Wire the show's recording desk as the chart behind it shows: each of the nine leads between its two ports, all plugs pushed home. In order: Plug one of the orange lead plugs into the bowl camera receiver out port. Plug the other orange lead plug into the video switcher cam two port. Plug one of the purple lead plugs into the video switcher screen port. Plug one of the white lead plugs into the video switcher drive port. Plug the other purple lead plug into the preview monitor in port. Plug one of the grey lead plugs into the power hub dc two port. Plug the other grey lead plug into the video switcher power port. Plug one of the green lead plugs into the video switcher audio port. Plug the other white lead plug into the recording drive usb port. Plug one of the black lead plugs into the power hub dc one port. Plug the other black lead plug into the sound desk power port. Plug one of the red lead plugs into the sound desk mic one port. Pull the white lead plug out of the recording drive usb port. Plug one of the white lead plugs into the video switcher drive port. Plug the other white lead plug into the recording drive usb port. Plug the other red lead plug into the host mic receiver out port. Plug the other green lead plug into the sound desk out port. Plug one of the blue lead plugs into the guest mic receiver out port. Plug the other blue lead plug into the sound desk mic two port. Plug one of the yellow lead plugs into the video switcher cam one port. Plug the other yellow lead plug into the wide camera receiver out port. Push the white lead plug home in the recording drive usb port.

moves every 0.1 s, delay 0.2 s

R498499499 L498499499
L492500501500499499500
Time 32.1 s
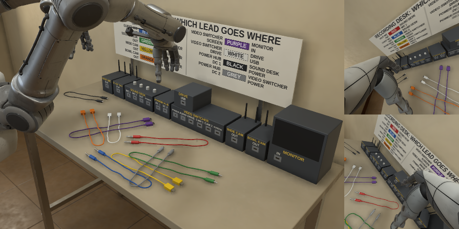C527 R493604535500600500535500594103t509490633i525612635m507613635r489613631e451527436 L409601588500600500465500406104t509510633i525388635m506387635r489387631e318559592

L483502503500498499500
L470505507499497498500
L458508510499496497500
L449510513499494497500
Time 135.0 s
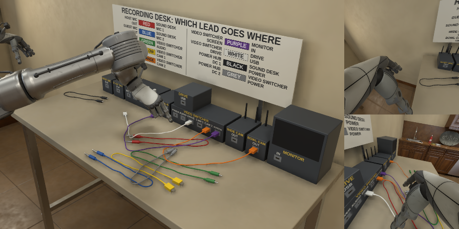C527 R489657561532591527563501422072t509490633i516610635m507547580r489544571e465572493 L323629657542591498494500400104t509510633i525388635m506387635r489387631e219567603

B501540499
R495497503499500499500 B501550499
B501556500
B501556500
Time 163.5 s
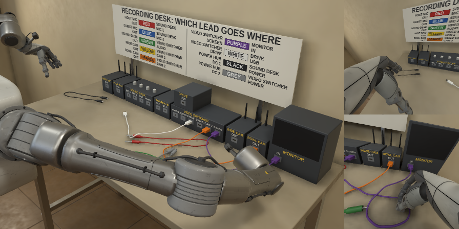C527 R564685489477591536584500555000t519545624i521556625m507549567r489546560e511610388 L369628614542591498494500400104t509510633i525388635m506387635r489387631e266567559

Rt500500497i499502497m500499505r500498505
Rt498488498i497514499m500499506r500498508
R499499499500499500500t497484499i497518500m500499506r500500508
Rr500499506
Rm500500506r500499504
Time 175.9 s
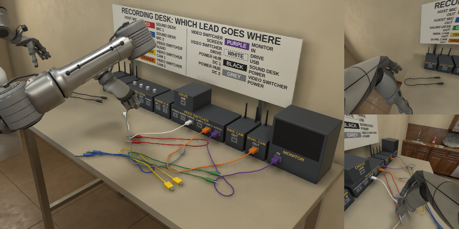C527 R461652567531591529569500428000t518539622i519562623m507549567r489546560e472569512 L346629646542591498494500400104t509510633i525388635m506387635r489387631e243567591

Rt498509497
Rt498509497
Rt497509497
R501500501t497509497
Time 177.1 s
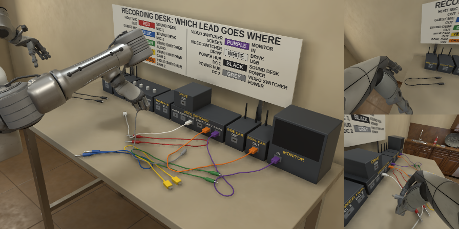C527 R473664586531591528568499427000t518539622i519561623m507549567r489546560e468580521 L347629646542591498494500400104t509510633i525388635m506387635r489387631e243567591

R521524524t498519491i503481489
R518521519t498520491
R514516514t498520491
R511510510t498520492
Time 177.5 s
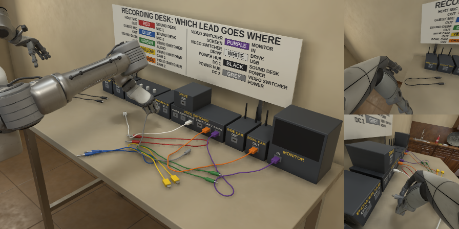C527 R481674596530591528568500427000t518539622i519561623m507549567r489546560e464591527 L347629646542591498494500400104t509510633i525388635m506387635r489387631e243567591

R508506506t498520492i504481489
R506502504t497516493i503484491
R504501503t496511496i502489495
R502500502t496508497i501492496
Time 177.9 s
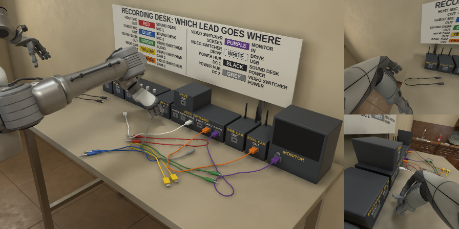C527 R485678600530591528568500427000t518539622i520561623m507549567r489546560e462594529 L347629646542591498494500400104t509510633i525388635m506387635r489387631e243567591

Rt496508496
Rt496509497
R500499498t496509497
Rt496509497
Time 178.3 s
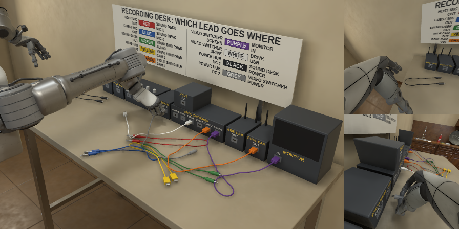C527 R486678601530591529568500427000t518539622i520561623m507549567r489546560e461595530 L347629646542591498494500400104t509510633i525388635m506387635r489387631e243567591

Rt496509497
Rt496509496
Rt496509496
Rt496509497
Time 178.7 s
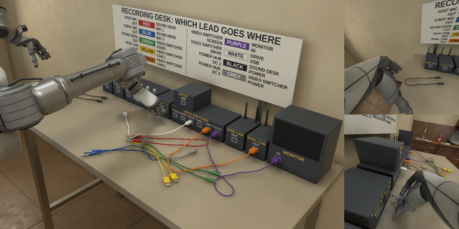C527 R486678601531591529568500427000t518538622i520561623m507549567r489546560e462595530 L347629646542591498494500400104t509510633i525388635m506387635r489387631e243567591

R501499500500501500500t496509497
R503499501500503500500t496509497
R504499503499504501500t496509497
R505499504499504501500t496509497
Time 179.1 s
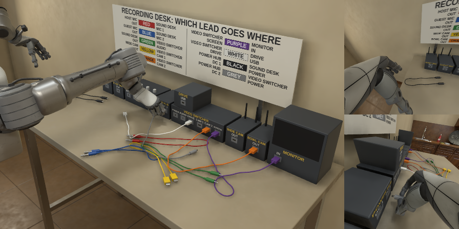C527 R486678602531591528567500426000t518538622i520561623m507549567r489546560e461596530 L347629646542591498494500400104t509510633i525388635m506387635r489387631e243567591

R506498504t496509497
R505499503t496509497
R503499501t496509496
R502499500t496511496i501491495
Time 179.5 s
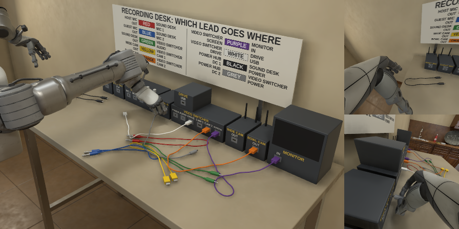C527 R488678604531592526564500424000t518538622i520561623m507549567r489546560e458598532 L347629646542591498494500400104t509510633i525388635m506387635r489387631e243567591

Rt497513495i502489494
Rt497515495i502487493
Rt497517494i502485492
Rt497518492i502483490
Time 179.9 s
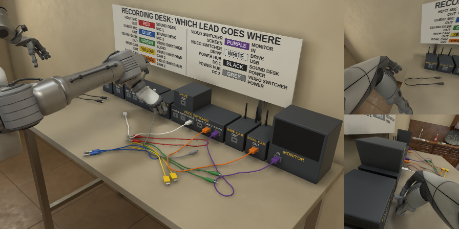C527 R488678604531591526564500424000t518539622i520561623m507549567r489546560e458598533 L347629646542591498494500400104t509510633i525388635m506387635r489387631e243567591

R504499501t498520491i504481489
R506499504t498520491
R506499505t497521491
R506499504t497521491
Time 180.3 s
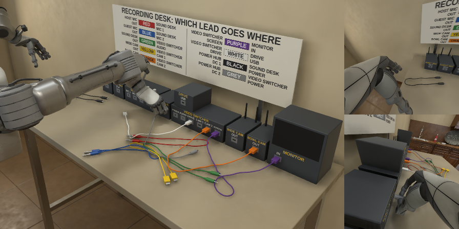C527 R489678605531592526565500424000t518539622i520560623m507549567r489546560e458599533 L346628646542591498494500400104t509510633i525388635m506387635r489387631e243567591

R505499502t497521491
Rt497521491
R503499500t497521491
Rt497521491
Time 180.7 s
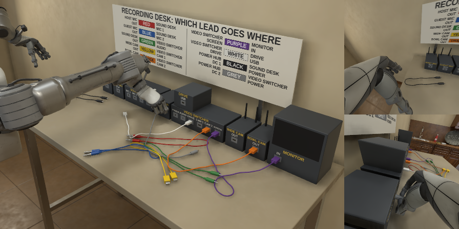C527 R489678605531592526565500424000t518539622i519560622m507549567r489546560e457599534 L346628646542591498494500400104t509510633i525388635m506387635r489387631e243567591

R502499499t497521491
Rt497521491
Rt497521491
Rt497521491
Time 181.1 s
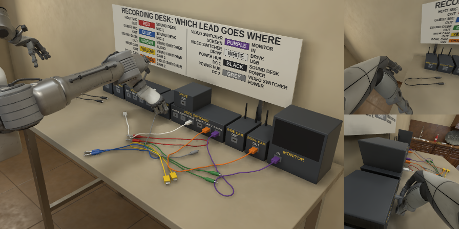C527 R489678605531591526565500424000t518539622i519560623m507549567r489546560e457599533 L347629646542591498494500400104t509510633i525388635m506387635r489387631e243567591

Rt497521491
Rt497521491
Rt498519492i503483490
Rt498509497i501492496
Rt500499500i499500500
Ri499500500
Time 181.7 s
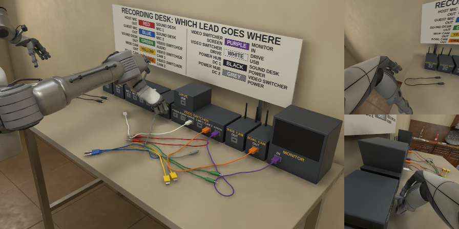C527 R489678605531591526565500424000t518539622i520560623m507549567r489546560e457599533 L346629646542591498494500400104t509510633i525388635m506387635r489387631e243567591

Rt500499500i500501500
hold
Rt500499500i500502500
Rt500498500i500503500
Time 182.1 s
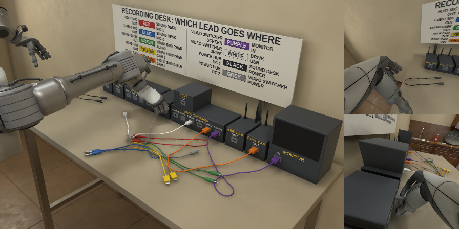C527 R490678606531591526564500424002t517537622i519562623m507549567r489546560e457599533 L347629646542591498494500400104t509510633i525388635m506387635r489387631e243567591

Rt500497500
hold
Rt500499500i500501500m500499505r500498504
R499499498i499502500m500498508r500499505
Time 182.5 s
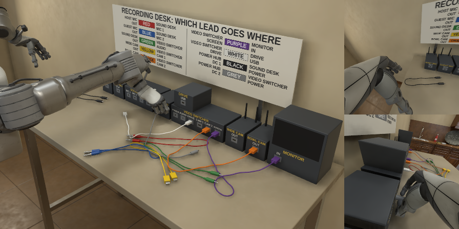C527 R490678606531591526564500424007t517534622i519565623m507549567r489546560e457599533 L347629646542591498494500400104t509510633i525388635m506387635r489387631e243567591

Ri499502501m500499509r500499506
Rm499500507r500499506
R500499497m499500505r500499506
R498493496
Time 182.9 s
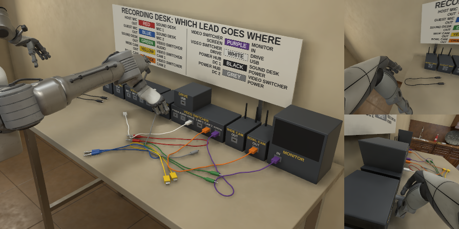C527 R490678605531591526564500424007t517534622i518567624m507547577r489544567e457599533 L347629646542591498494500400104t509510633i525388635m506387635r489387631e243567591

R496484494
R491476487
R487473478r500499501
R490474466500501500500m500501501
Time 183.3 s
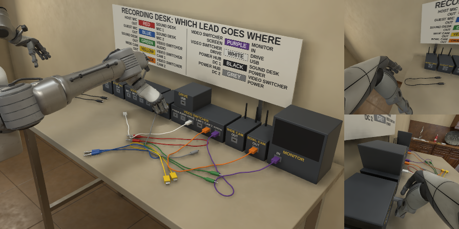C527 R488672603531591526565500424007t517534622i518568624m506546579r489544571e460594531 L347629646542591498494500400104t509510633i525388635m506387635r489387631e243567591

R498479454500502500500
R506484446500503501500
R510487443500503501500
R513489442499503500500
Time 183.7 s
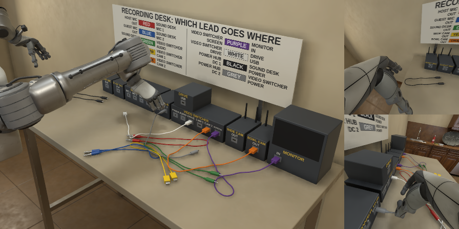C527 R486664586532591527563500423007t517534622i518568624m507547580r489543571e471582519 L347629646542591498494500400104t509510633i525388635m506387635r489387631e243567591

R514491442499503500500
R517494444499504500500
R521497445
R526502447499503500500
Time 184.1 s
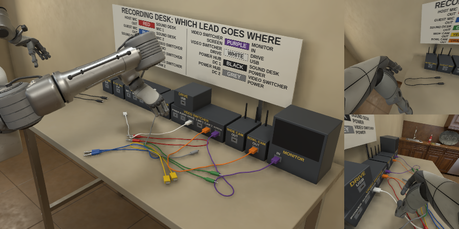C527 R492660563534590526560500420007t517534622i518568624m507547580r489543571e481575501 L347629646542591498494500400104t509510633i525388635m506387635r489387631e243567591

R530507449500503500500
R533512452500504500500
R534515455
R531520463499503500500e508506474
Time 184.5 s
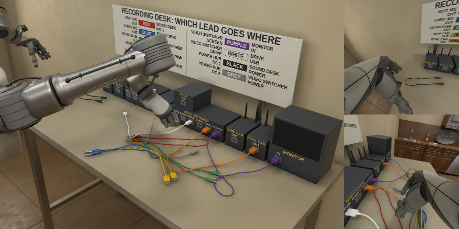C527 R504662543535590525557500418007t517534622i518568624m507547580r489543571e489574482 L347629646542591498494500400104t509510633i525388635m506387635r489387631e243567591

R526525472500502500500e506511484
R518526484
R512523492
R506517498
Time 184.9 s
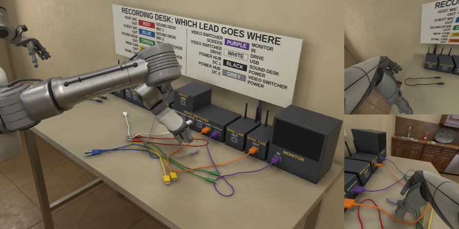C527 R515672531535591524555500416007t517534622i518568624m507547580r489543571e492578473 L347629646542591498494500400104t509510633i525388635m506387635r489387631e243567591

R503512499
R501508500
R500504500
R500502499
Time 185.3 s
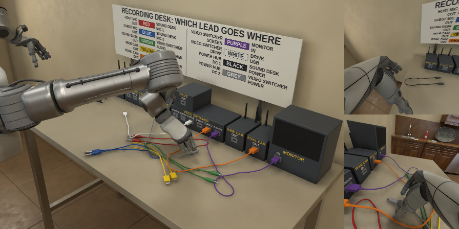C527 R517678531535591523555500416007t517534622i518568624m507547580r489543571e492582474 L347629646542591498494500400104t509510633i525388635m506387635r489387631e243567591

hold
hold
hold
R503505501t500498500i500502499
R505511502499500500500
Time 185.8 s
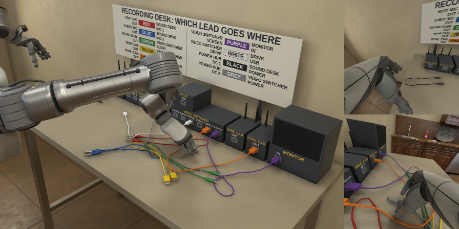C527 R517679531535590524555500416007t517534622i518568624m507547580r489543571e492582475 L347629646542591498494500400104t509510633i525388635m506387635r489387631e243567591

R506513502i500502500
R505512502
R504510502
R503507501
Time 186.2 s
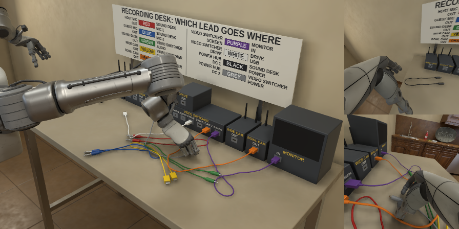C527 R520684532535591522555499416010t517532622i518570624m506547580r489543571e492586477 L347629646542591498494500400104t509510633i525388635m506387635r489387631e243567591

R502504500
R501502500
hold
R500502499
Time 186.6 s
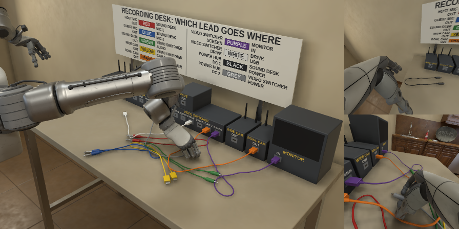C527 R521686533536591523555499416010t517532622i518570623m506547580r489543571e492587478 L346628646542591498494500400104t509510633i525388635m506387635r489387631e243567591

Rt500499501
R500502499
hold
Rt500503501i500496501
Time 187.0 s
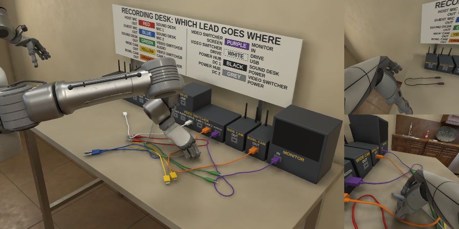C527 R521686533536591523555499416010t517532622i518570623m506547580r489543571e492587478 L346629646542591498494500400104t509510633i525388635m506387635r489387631e243567591

Rt501504500
Ri500495500
Rt501505500i500495500
Ri500495500
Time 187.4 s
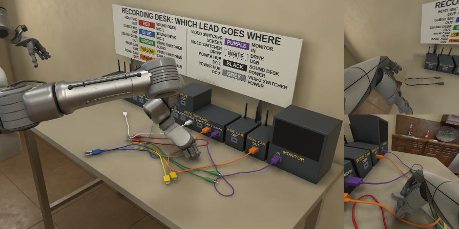C527 R521686533536591523555499416005t517535622i519566624m506547580r489543571e492588478 L346629646542591498494500400104t509510633i525388635m506387635r489387631e243567591

Rt500504501
Rt500504499i501495498r500500499
Rt501513495i502487494m500500497r500500497
Rt502520491i504480489
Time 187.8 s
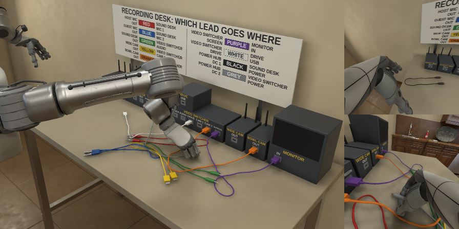C527 R521686533536591523555499416001t518538622i519564624m507547580r489543571e492588478 L346629646542591498494500400104t509510633i525388635m506387635r489387631e243567591

Rt502520491i504480489m500500496r500500497
Rt502520492m500500497r500500497
Rt502519492m500500497r500500497
Rt502519492m500500497r500500497
